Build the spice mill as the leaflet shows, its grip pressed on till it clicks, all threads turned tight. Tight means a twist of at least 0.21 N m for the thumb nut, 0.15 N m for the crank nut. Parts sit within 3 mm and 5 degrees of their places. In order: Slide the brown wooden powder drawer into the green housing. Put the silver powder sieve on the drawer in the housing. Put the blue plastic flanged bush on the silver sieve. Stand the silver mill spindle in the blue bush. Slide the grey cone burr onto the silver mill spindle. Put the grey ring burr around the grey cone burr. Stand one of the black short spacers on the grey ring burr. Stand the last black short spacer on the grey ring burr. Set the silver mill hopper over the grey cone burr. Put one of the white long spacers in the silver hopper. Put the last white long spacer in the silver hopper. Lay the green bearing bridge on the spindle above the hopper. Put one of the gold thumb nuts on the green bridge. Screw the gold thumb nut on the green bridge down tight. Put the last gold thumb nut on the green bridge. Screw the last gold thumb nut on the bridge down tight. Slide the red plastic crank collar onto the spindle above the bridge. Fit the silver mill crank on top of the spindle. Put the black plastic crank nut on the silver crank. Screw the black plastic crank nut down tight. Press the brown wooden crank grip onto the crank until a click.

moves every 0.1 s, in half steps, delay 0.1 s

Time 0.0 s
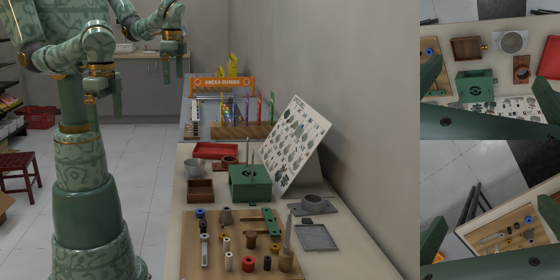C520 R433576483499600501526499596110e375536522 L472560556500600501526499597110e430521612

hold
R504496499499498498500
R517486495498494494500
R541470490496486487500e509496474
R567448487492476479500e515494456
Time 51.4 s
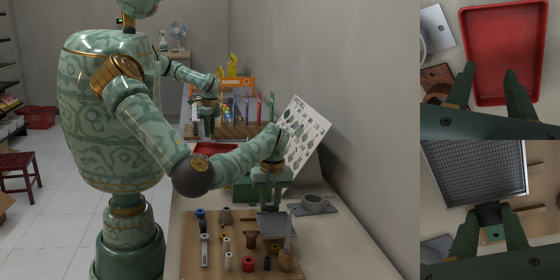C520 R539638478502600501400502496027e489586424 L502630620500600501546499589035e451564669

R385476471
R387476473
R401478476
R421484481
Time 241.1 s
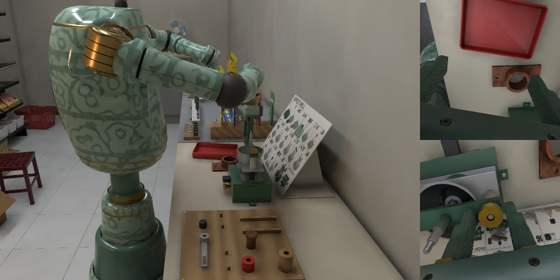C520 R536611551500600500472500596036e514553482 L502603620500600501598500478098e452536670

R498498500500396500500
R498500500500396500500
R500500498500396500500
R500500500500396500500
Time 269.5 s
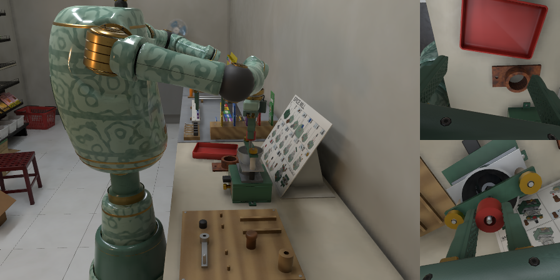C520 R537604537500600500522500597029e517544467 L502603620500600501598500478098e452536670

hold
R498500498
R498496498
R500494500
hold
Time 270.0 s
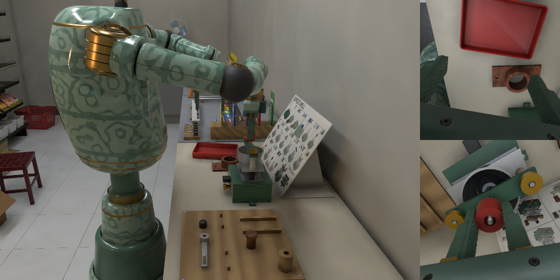C520 R537603537500600500522500597029e517544467 L502603620500600501598500478098e452536670

hold
hold
R498502500500500498500
R498504500
R498506500
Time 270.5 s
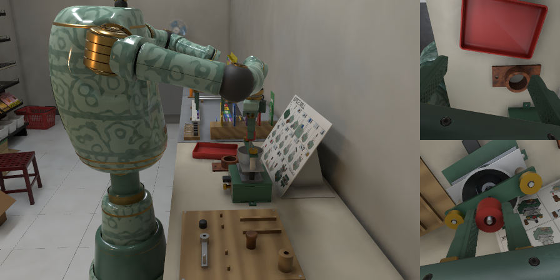C520 R537604537501600500522500597029e517544467 L502603620500600501598500478098e452536670

R500504500
R500502500
hold
hold
hold
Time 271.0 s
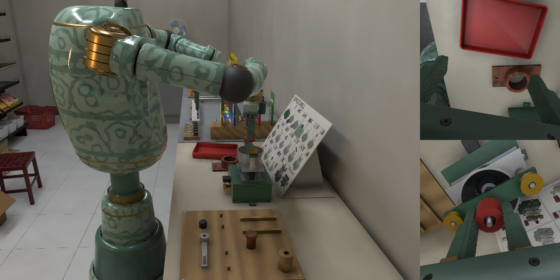C520 R537605537501600500522500597029e517545467 L502603620500600501598500478098e452536670

hold
R498498498
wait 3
R500516500
R500532500
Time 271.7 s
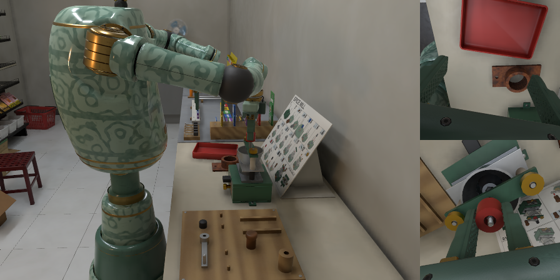C520 R537604537501600500522500597029e517545467 L502603620500600501598500478098e452536670

R498530500e494526504
R498518498
R500508498500500498500
hold
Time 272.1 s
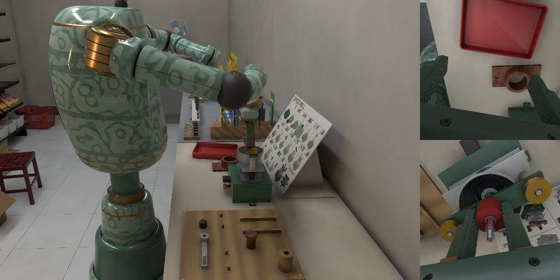C520 R537610537501600500522500597029e516549467 L502603620500600501598500478098e452536670

hold
hold
R500500500500500500511
hold
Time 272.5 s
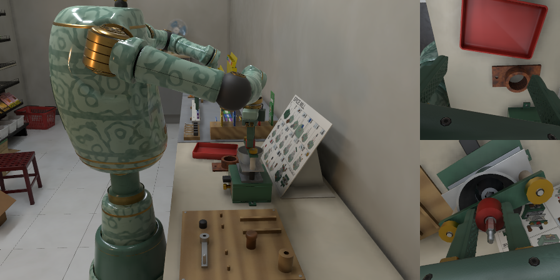C520 R537611537501600500522500597040e516549467 L502603620500600501598500478098e452536670

R498498500
R498498500
R500482500
R500454500
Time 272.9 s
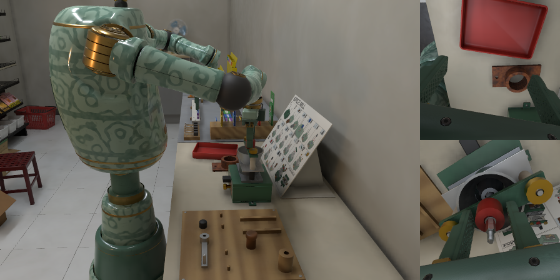C520 R537610537501600500522500597040e516549467 L502603620500600501598500478098e452536670

R488436499
R468432499500498500500
R445458484498494500500
R426500459498492502500e492504450
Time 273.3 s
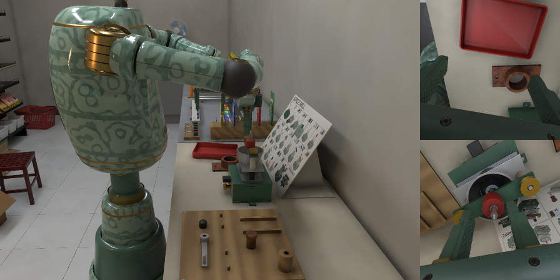C520 R532597537502600500521499598040e517541466 L502603620500600501598500478098e452536670

R427534433500492502500
R444552412500492502500
R456558402500492502500
R462560402500492502500
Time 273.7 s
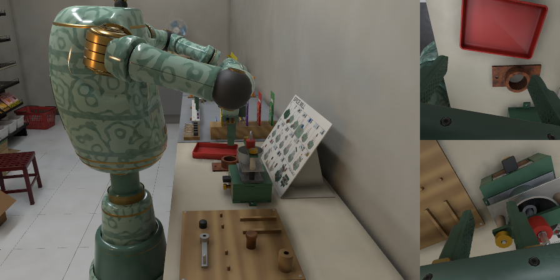C520 R518606519501600500514499599040e511547446 L502603620500600501598500478098e452536670

R462560402498492502500
R462560402498492502500
R464558404500494500500
R464558404500494500500
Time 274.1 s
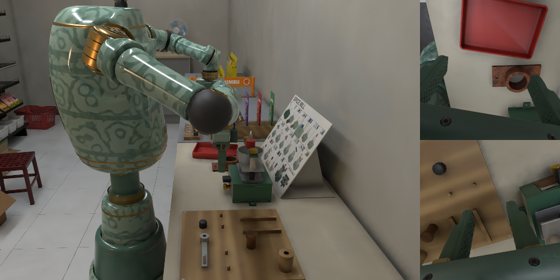C520 R511618500501600500509500600040e502552431 L502603620500600501598500478098e452536670

R462558402500492502500
R464558402500492502500
R464556404498492500500
R464556406498494500500
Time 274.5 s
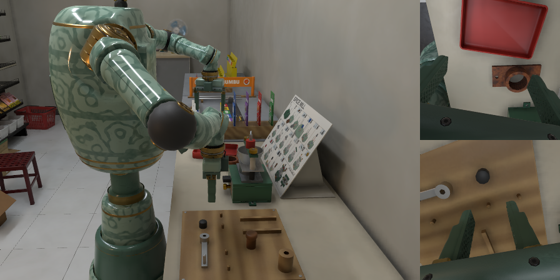C520 R502633476500600500502500600040e480553411 L502603620500600501598500478098e452536670

R470550417500494500500
R477538435500496500500
R484524457500496500500
R493510482
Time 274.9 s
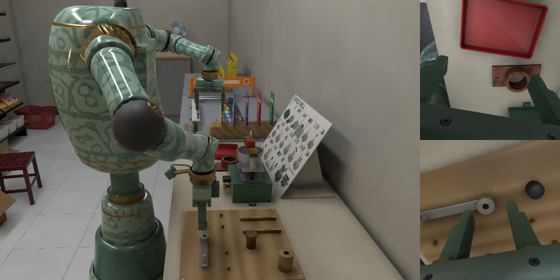C520 R497641461500600500499500600040e469551404 L502603620500600501598500478098e452536670

hold
hold
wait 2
R502500500
hold
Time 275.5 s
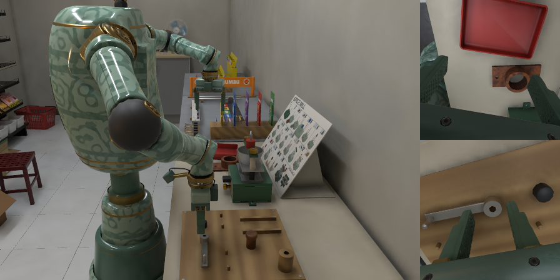C520 R497642461500600500498500600040e469550404 L502603620500600501598500478098e452536670

hold
hold
R506520502500502500500
R514538505
R510544502
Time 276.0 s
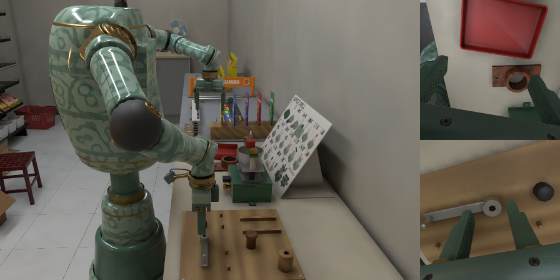C520 R498645461500600500499500600040e471553406 L502603620500600501598500478098e452536670

R504538500
R500522500
hold
R498500500
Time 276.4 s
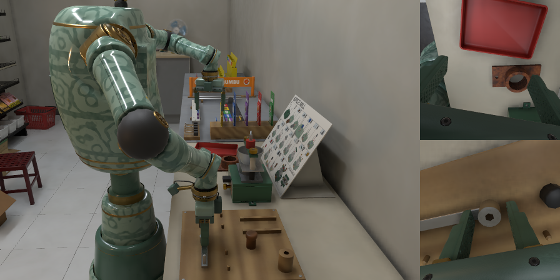C520 R499651461500600500499500600040e471556407 L502603620500600501598500478098e452536670

hold
R500500498500500500460
hold
R498500500
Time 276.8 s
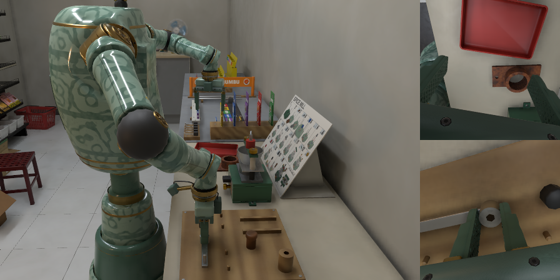C520 R499651461500600500499500600022e471556407 L502603620500600501598500478098e452536670

hold
R500496500
R500472502
R504444508
R518430537
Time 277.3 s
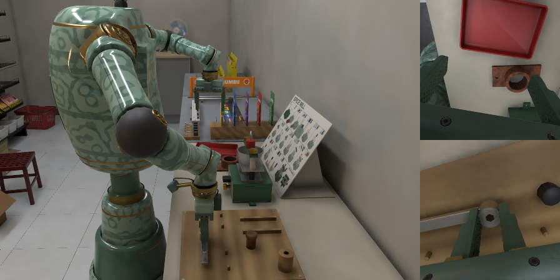C520 R499645462500600500499500600023e471553406 L502603620500600501598500478098e452536670

R533426565
R542426584
R546428588500498500500
R546428590
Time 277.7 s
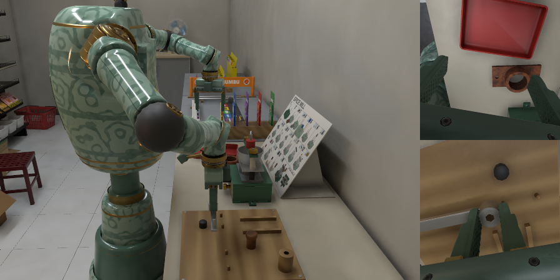C520 R506631476500600500499500600023e479553410 L502603620500600501598500478098e452536670

R544428588500498500500
R544430588
R544430590500498500500
R546428590
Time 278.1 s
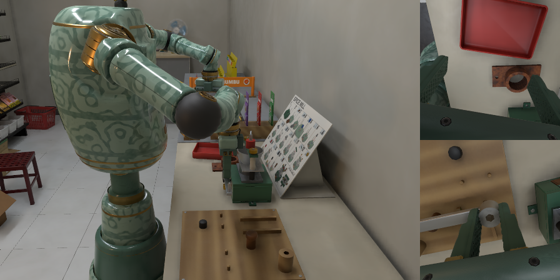C520 R516616496500600500498500600023e496552424 L502603620500600501598500478098e452536670

R546428588
R544430588500498500500
R544432592
R548444596
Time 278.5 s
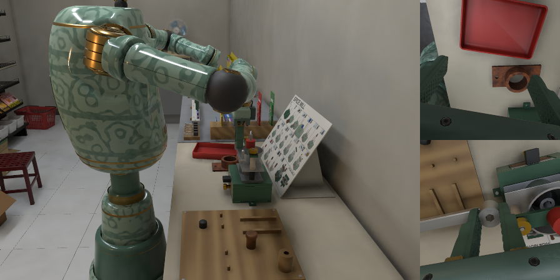C520 R526601515499600500497500600023e511543442 L502603620500600501598500478098e452536670

R548460598
R540480584
R529494561
R515500531
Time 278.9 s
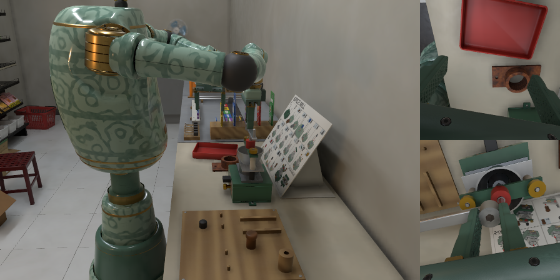C520 R536593536499600499497501600023e518537466 L502603620500600501598500478098e452536670

hold
R500502498
hold
R500502500
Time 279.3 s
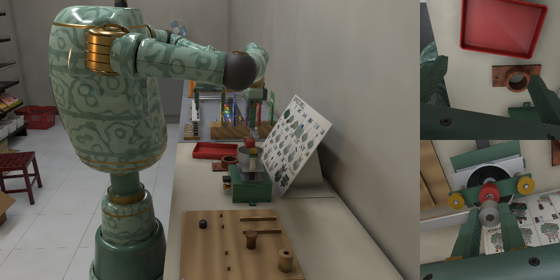C520 R537594537500600500497500600023e518537467 L502603620500600501598500478098e452536670

R500516498500502498500
R498530496500504498500
R498526498
R498516500
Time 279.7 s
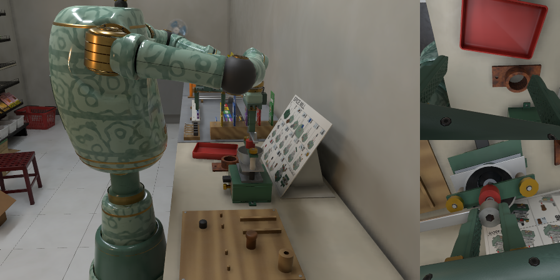C520 R537598537500600500499500600023e518539467 L502603620500600501598500478098e452536670

R500508500
hold
hold
hold
hold
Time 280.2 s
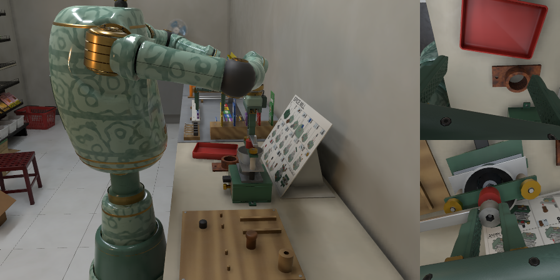C520 R537600537501600500499500600023e517541467 L502603620500600501598500478098e452536670

hold
R498498498
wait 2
R498498500
hold
R498500500
R498510500500498500500
R498520500500496500500
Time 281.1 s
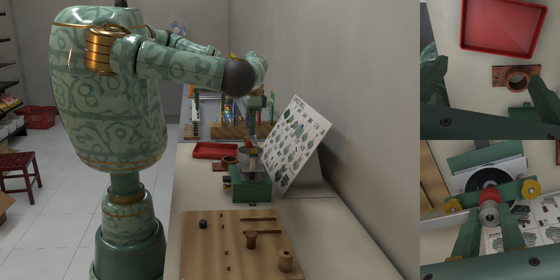C520 R537600537501600500498500600023e517542467 L502603620500600501598500478098e452536670

R498518500
R498512500
hold
hold
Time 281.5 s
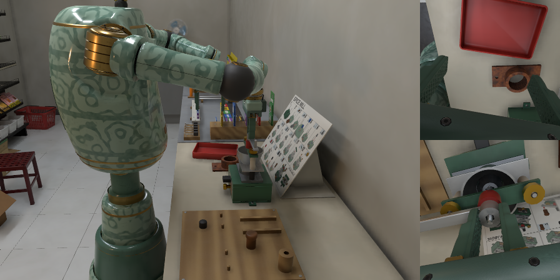C520 R537604537501600500497500600023e517544467 L502603620500600501598500478098e452536670

R498500498500498500513 L498500500500500500460
L498500500500500500460
L498498500500500500460
R500500500 L500498500500500500474
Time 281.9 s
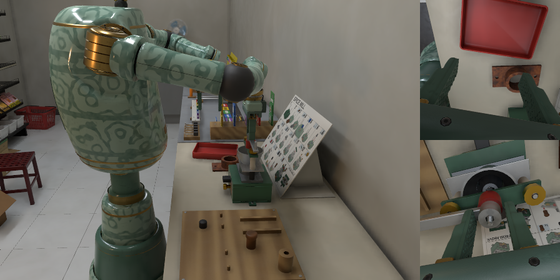C520 R536604537501600500496500600036e517544467 L502603620500600501598500478050e452536670

hold
hold
R500494500
R500470498500498500500
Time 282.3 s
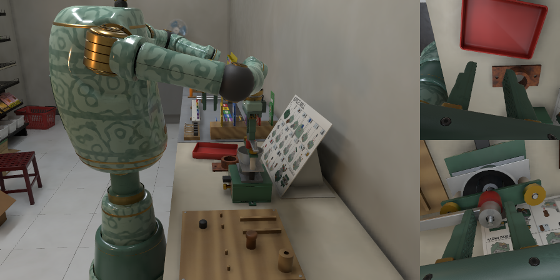C520 R537604537501600500496500600036e517543467 L502603620500600501598500478033e452536670

R502446494500490500500e504474490
R509454478500466500500
R516480463500440500500
R520494457500428500500
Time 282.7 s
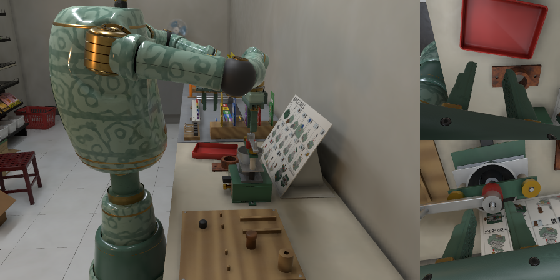C520 R538595534501600501478500598036e517541463 L502603620500600501598500478033e452536670

R522498455500426500500
R520500457498428500500
R520498457498428500500e489522474
R520498457500426500500
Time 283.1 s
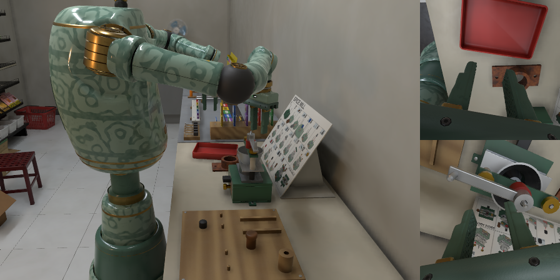C520 R542595526501600501435500576036e516543457 L502603620500600501598500478033e452536670

R520498457500426500500
R520498457500426500500
R520500457500428500500 L498500494498500500500
R520498457498428500500 L499500468492496500500
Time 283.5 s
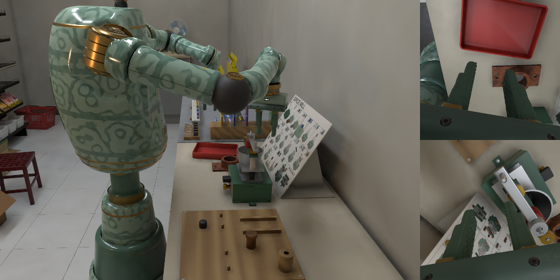C520 R547595515500600501403500524036e512548450 L502603620500600501598500478033e452536670

R520498455498426500500 L501498436484490499500
R520500457500426500500e487522483 L504496406476486501500
R516502455500426498500 L505496386472484501500
R508508452500426498500 L503496380470484499500
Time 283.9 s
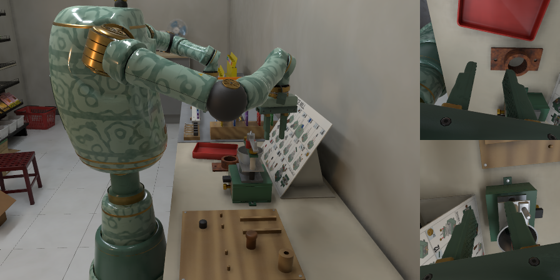C520 R551595505499600501405500469036e509552446 L503602604501599487599498486033e460541667

R494518450500430500500 L503496378468482499500
R464542452498446500500 L503494376468482501500
R436564455498464500500 L503494378468482501500
R418574460500482500500e434554445 L503494378468482499500
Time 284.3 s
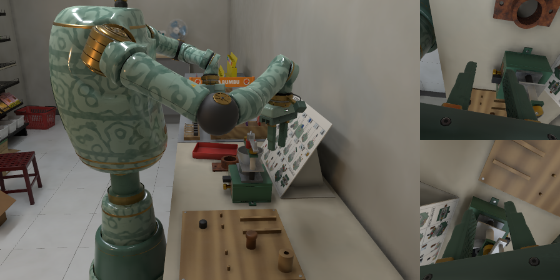C520 R547602495500600500428500430036e501560436 L504602578504594466600496500033e470550660

R409576466e428552449 L505492376468484499500
R407576470e428544453 L505494378468484499500
R409576470e428538457 L507494380468482499500
R409576470 L511492382466476497500
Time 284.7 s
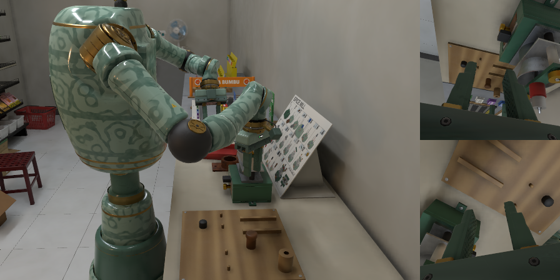C520 R530616488500600500432500427036e489568428 L505601555509585448599497512033e478558652

R409576470 L519492389468468493500
R411576472 L532492403471458487500
R415572472 L546490418471448483500
R429558477 L553488424471442483500
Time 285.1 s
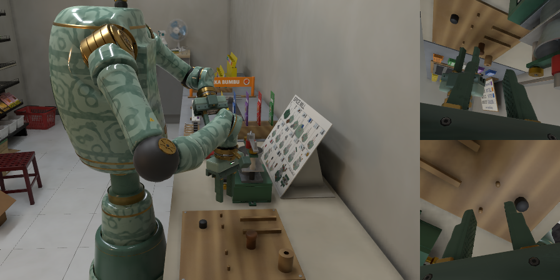C520 R508635481500600500432500427036e469574418 L511599529531568434592497540033e479579632

R447542484 L553488428473440483500
R472524491 L547488440477446483500
L536490455481456485500
R500500500 L519494477488474491500
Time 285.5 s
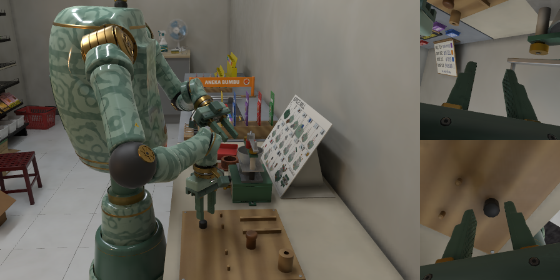C520 R499643478500600500432500427036e464575416 L521597514564550442568498573033e470595610

L506498494
hold
hold
hold
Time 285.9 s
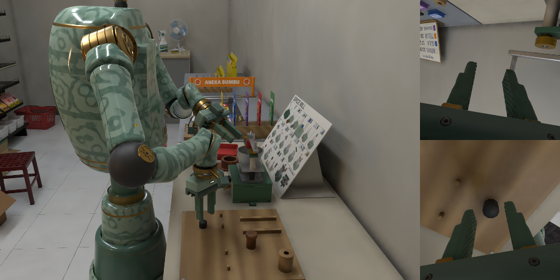C520 R499643478500600500432500427036e464575416 L523596513569547445563499578033e468596608

hold
L500502500
hold
hold
hold
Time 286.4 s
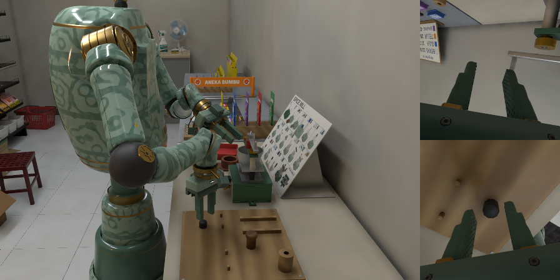C520 R499643478500600500432500427036e464575416 L523597513569547445563499578033e468597608

R494508506500478500500 L520502501500492500500
R489516512500458500500 L540506502500482500500
R490526510500464500500 L546508502500478500500
R494532506500478500500 L544508504500478500500e503500470
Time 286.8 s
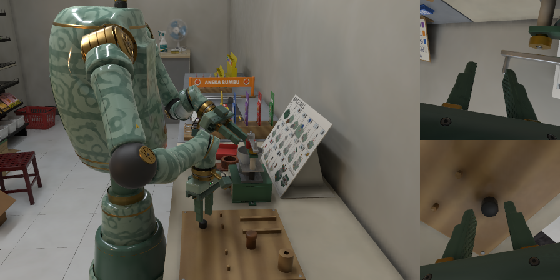C520 R498647479500600500449500414036e464576417 L530598513575547453554499584033e468597603

R496532504500488500500 L540508502500480500500
R498528502 L536510500500480500500
R500516500 L530512497500482500500
L522510495500484498500
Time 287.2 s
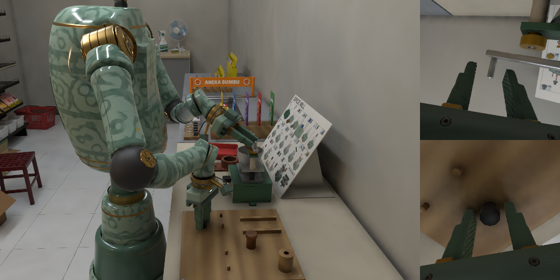C520 R497652480500600500454500411036e463578419 L537600513580547463542499591033e468597598

R500500500 L510506496
L502502500
hold
hold
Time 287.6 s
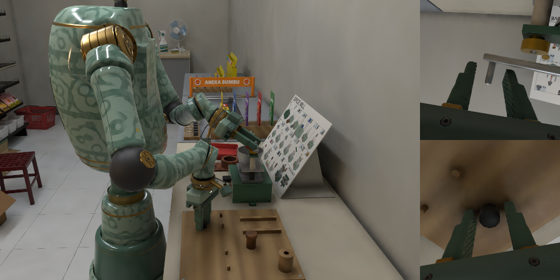C520 R497653480500600500454500411036e463578419 L539601513582547467537499593033e468598594

hold
hold
L500496500
hold
L498498500
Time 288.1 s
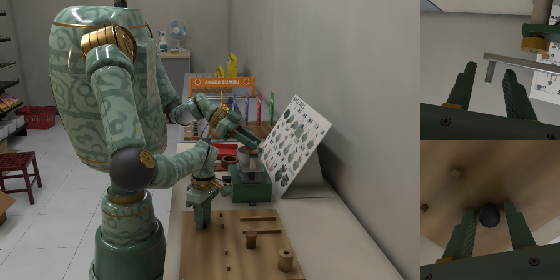C520 R497653480500600500454500411036e463578419 L539601512582547467537499593033e468598594

hold
hold
hold
R498498500500500500464 L500500500500500500466
hold
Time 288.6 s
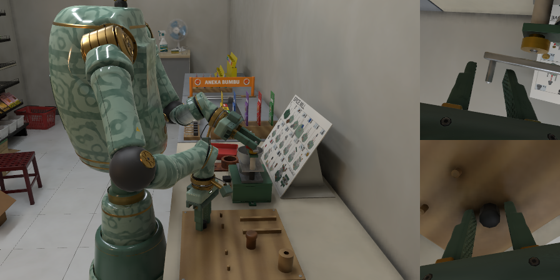C520 R497653480500600500454500411036e463578419 L539601512582547467537499593033e468598594

R500500500
hold
R500486500
R500460500
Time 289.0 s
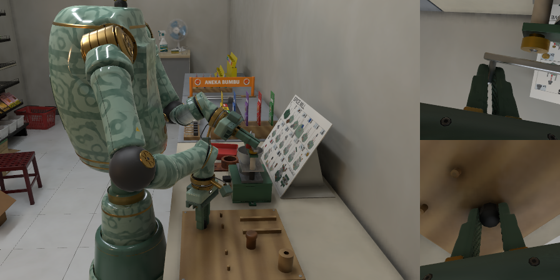C520 R497653480500600500454500411022e463578419 L539601512582547468537499593007e468598593

R512436503500486500500
R530422503500460500500
R544418506500442500500
R550416506500434500500
